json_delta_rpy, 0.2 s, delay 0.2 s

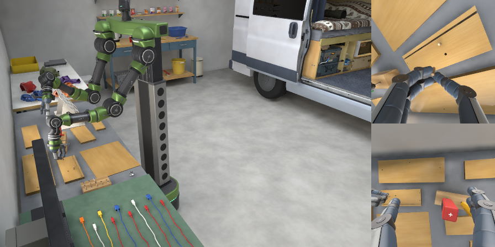R 607 -152 288, 29 1 -96, -20 -98 -7, 126, tips 0 -75 146, 12 74 147, -12 74 147. L 657 109 117, -24 -27 -93, 72 60 -35, 0, tips 0 9 145, 12 -9 146, -12 -5 145. Base. Camera 1192 1698 1045, -63 -64 -43, -71 71 -1

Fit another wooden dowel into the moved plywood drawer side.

{"left": {"position": {"x": -1.3, "y": 1.8, "z": -11.2}, "rotation": {"roll": 1.1, "pitch": -0.9, "yaw": 0.5}}}
